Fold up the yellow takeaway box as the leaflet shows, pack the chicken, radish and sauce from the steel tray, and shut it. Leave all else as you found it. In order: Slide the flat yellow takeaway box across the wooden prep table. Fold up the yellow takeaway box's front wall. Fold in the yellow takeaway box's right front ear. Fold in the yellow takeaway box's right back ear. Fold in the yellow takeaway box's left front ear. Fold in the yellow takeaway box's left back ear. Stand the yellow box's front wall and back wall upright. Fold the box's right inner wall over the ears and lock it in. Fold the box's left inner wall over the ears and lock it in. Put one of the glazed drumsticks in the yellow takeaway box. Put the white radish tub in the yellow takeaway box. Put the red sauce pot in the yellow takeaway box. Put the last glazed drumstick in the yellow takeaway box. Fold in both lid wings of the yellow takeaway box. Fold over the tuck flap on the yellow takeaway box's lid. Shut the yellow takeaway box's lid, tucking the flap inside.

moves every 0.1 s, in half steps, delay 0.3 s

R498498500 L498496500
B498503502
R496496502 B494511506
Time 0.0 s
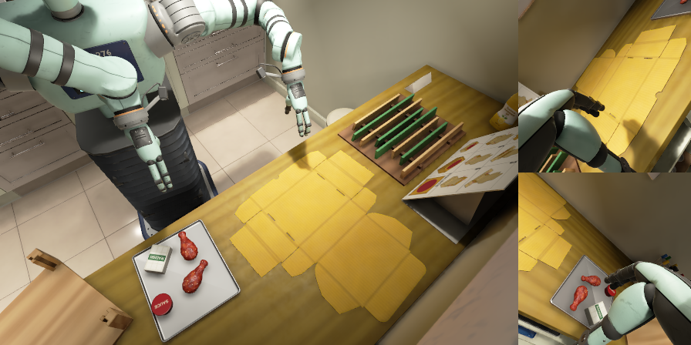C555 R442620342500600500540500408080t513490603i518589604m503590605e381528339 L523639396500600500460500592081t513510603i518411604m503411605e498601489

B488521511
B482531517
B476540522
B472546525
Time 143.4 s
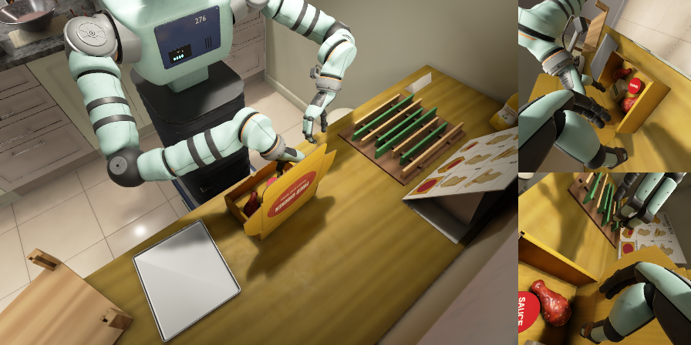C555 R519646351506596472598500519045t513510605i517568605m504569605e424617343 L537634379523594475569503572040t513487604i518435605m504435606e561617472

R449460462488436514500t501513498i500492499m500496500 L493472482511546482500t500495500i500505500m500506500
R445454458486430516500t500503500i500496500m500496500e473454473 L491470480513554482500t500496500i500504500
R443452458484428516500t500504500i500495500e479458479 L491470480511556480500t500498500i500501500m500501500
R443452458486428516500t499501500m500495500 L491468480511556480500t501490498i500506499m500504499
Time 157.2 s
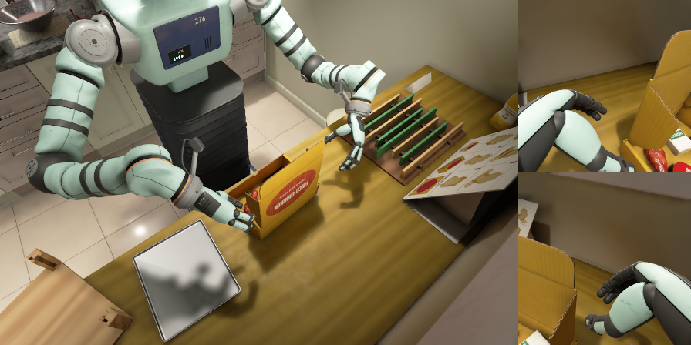C555 R490621316544585528563493422027t513520604i517559605m503560605e386614337 L546637363433572479457486589077t513505604i518416606m503416605e543637458

R531448529471502523500t502518495i500490497m500494498 L504530500522534495500
R547462543480502515500t500501500i500499500m500499500 L482538485514522498500e480486445
R564476556t500503499i500497500m500498500 L459544469508510498500e467504451
R574484564498500502500t499491503i500505502m500503502 L445544462e463514459
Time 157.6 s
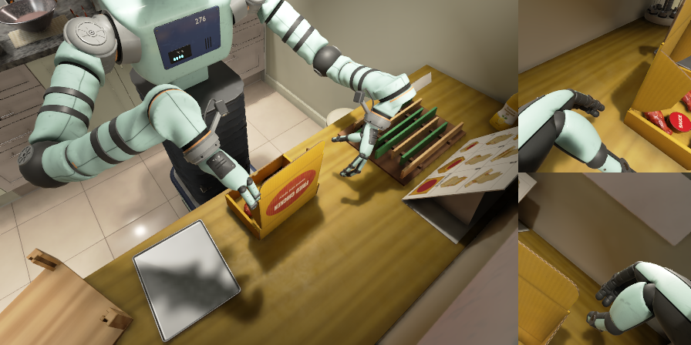C555 R494607319521598496562484424009t514530603i517552604m503553604e401595330 L551645366435573520489464593081t512510603i518411604m503410605e551622446

R576488566t499493502m500502501 L445532466
R576492566 L453518475
R572502564 L459510483500500500500
R564514556 L462506487
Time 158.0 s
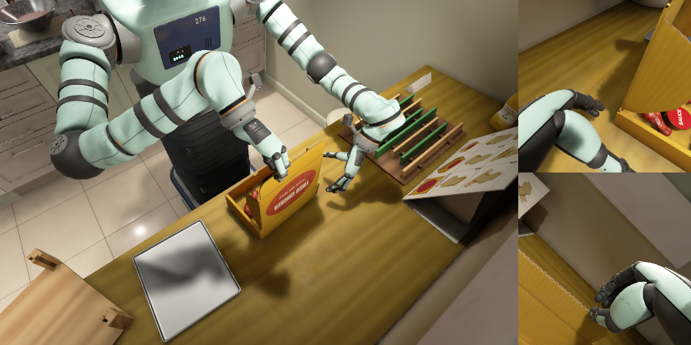C555 R508603330517598492562483424011t513529604i517552605m503554605e415591331 L542654359436572526493461592081t513510603i518411604m503410605e545623439

R543524539 L470502489
R523530521 L478500493
R506528510
R498520504 L494496500
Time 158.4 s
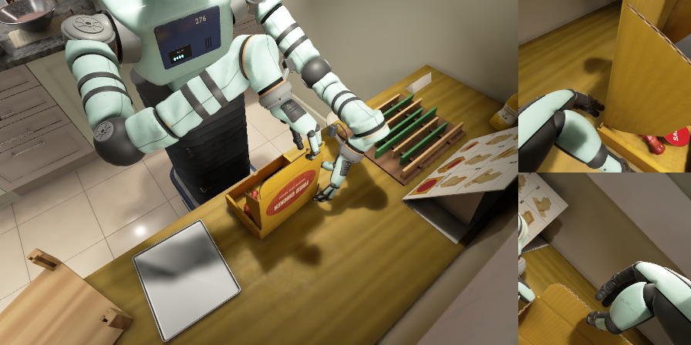C555 R524606344517598492562483424017t513524605i517554605m503555605e435590338 L533657355436572527493461592081t513510603i518411604m503410605e540626435

R498508502
hold
hold
hold
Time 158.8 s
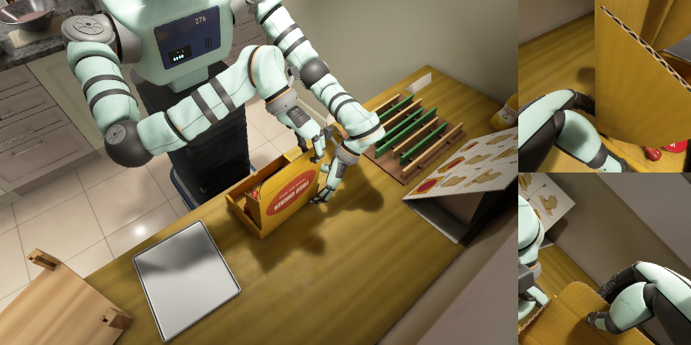C555 R525611345518598492563483424017t513524605i517554605m503555605e436593339 L532657354436573526493461592081t513510603i518411604m503410605e540626435

hold
R496498500
R496496500
R496496500
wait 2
